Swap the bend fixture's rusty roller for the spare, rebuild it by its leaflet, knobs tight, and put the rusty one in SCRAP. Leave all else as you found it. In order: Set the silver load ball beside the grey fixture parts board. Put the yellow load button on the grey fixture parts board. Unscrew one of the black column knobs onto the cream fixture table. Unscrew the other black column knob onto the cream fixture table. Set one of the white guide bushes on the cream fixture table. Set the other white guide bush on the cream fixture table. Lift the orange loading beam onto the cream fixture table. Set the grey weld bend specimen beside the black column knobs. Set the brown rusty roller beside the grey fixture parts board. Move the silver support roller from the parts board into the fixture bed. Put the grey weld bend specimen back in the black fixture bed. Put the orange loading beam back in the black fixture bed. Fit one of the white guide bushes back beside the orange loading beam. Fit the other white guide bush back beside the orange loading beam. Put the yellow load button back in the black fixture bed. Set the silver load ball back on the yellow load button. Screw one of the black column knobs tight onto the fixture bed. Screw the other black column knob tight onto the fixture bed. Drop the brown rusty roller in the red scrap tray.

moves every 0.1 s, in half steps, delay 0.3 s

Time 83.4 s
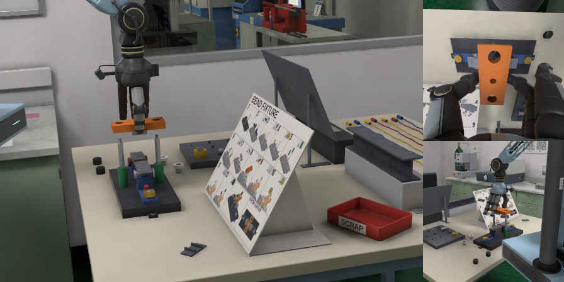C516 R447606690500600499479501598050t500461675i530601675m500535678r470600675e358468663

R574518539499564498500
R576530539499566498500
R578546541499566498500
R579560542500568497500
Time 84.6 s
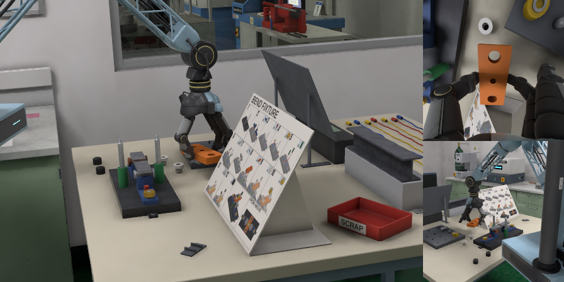C516 R489639711499600499586501551051t500461675i530603673m500535678r470603673e405494679

R499512498m500500499
Rm500501500
Rt500501500i500499501r500499501
Rt500499500i500502499m500502500r500502499
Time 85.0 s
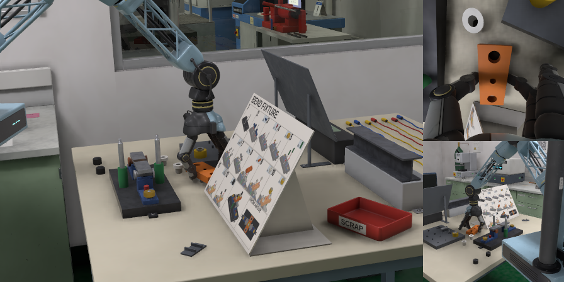C516 R490650712500600500587500549054t500459676i530604673m500536678r470603673e412501680

Rt500495500i500506496m500506500r500506496
Rt500492500i500511492m500510500r500511492
Ri500512491m500507500r500512491
Rt500497500i500510493r500510493
Ri500515488r500515488
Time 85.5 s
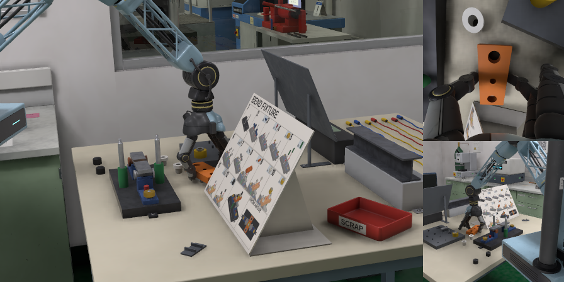C516 R490650712501600500587500549058t500457676i530606672m500539678r470606672e412501680

R500486500i500511491
R500466500i500509492m500499500r500509492
R499434498t500504500m500496500
R495406496t500508500m500492500
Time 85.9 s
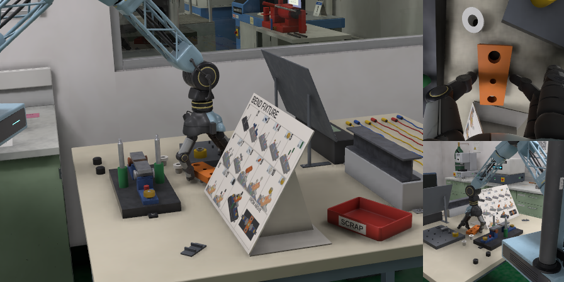C516 R490650712500600499587500549071t500452676i530615665m500546678r470615665e412501680

R484384487504504502500t500511500m500490500
R468378476509506506500t500502500m500497500
R451388458516510508500t500512498i500502498m500482496r500502498e420446449
R435404446520512511500t500501500i500504496m500498500r500504496e414448448
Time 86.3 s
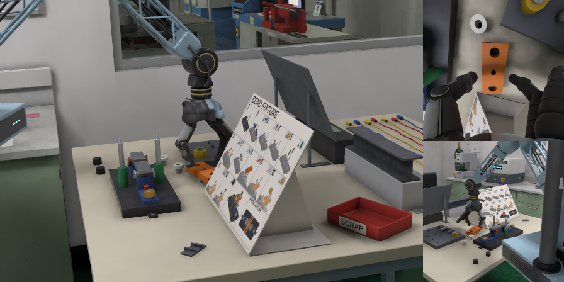C516 R489638711501600499587500549065t500454676i530621661m500543678r470620661e406495680

R419426430524514513500t500504500m500498500e414448468
R407448423526516513500t500512497i500503497m500484496r500503497e417448493
R402476420529518514500t500501501i500505496m500501501r500505495e431458502
R400502416531520513500t500506499i500504496m500493499r500504496e451472500
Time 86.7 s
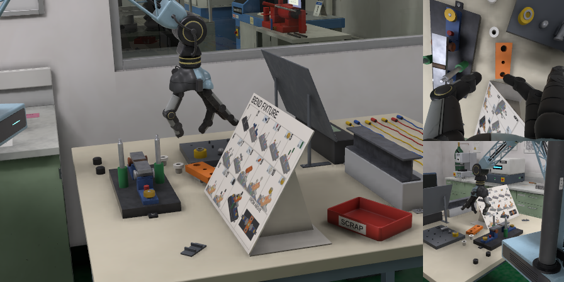C516 R480615704497600508590499544043t500463675i530620661m500530676r470619662e389482672

R412532423528518512500t500496502i500503497m500510503r500503497e474492477
R426562437523514508500t500497501i500505496e498514452
R450574457515510507500i500505496r500503497
R474564477508504504500
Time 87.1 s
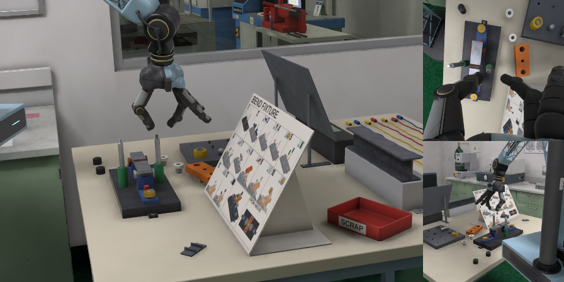C516 R460608688492596528595499533036t500468675i530621661m500527677r470619662e374473672

R491540494
R497518500
Ri500501499
Rr500506495
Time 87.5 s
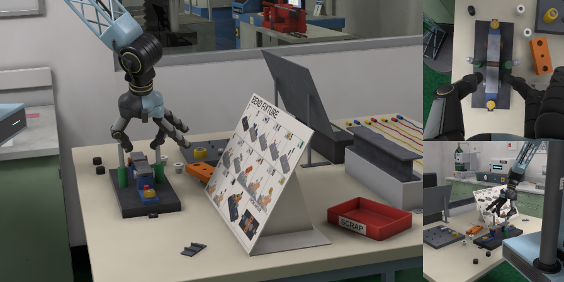C516 R449621679490591540597499525044t500465676i530623658m500533678r470616664e375476663

hold
R500506503500502500500
R499520508r500505496
R496532515r500505496
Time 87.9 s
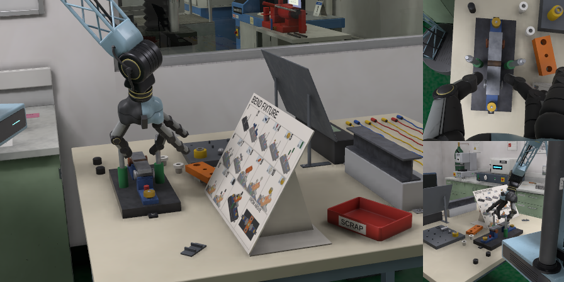C516 R448623679490591540597499526045t500465676i530625657m500533678r470616664e376477662

R495538518r500505496
R495536518t500503500m500496500r500504496
R496528515t500505500m500494500
R499518508
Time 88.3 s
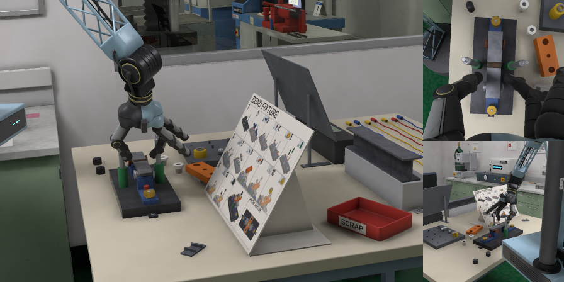C516 R448627681490591541597499525045t500465676i530625657m500533678r470620661e378479661

Rt500505500m500494500
Rt500505500m500494500
Rt500505500m500499500
Rt500507498i500499501m500489496r500499501
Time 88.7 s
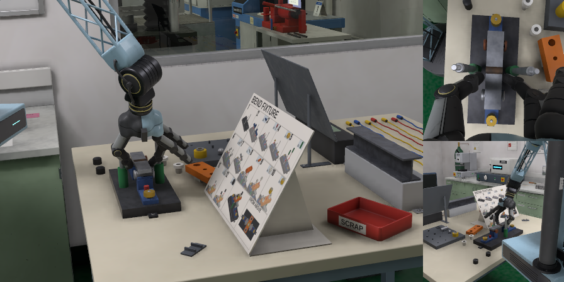C516 R447633684490591541597499525037t500469676i530625657m500529678r470624657e381481660

Rt500520492i500495504m500468486r500494505
Rt500531485i500493506m500451473r500493506
Rt500534483i500493506m500448469r500492506
Rt500534483i500492506m500448469r500492506
Rt500534484i500492506r500492506
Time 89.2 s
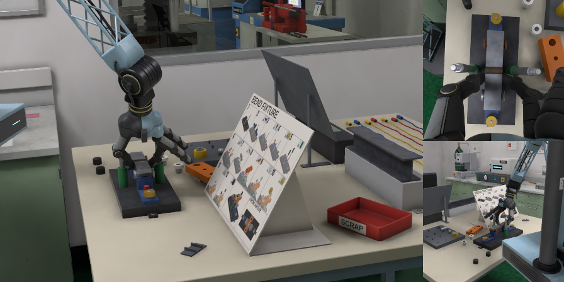C516 R447634684490591541597499525030t500472676i530624658m500526678r470623658e381481660

Ri500492506r500492505
Ri500492505r500492505
Ri500492505r500492505
R500496500i500494504r500492505
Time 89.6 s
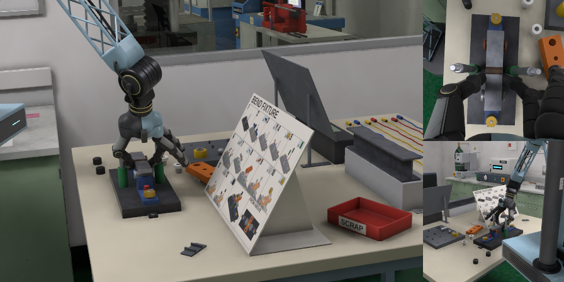C516 R448634684490591541597499525028t500474675i530614666m500526678r470613666e382481660

Ri500493504r500492505
Rr500492504
Ri500498501
Ri500498501
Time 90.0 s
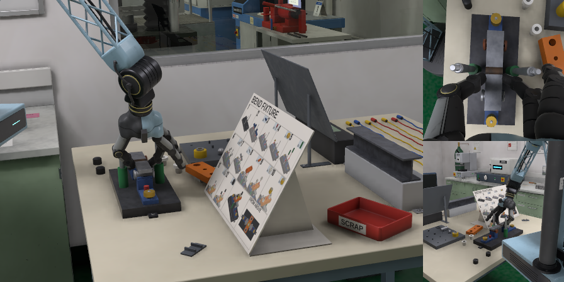C516 R448634684490591541597499525028t500474675i530605671m500526678r470604672e381481660

R500496500i500498501r500497501
R500484500
R500466500
R499438498
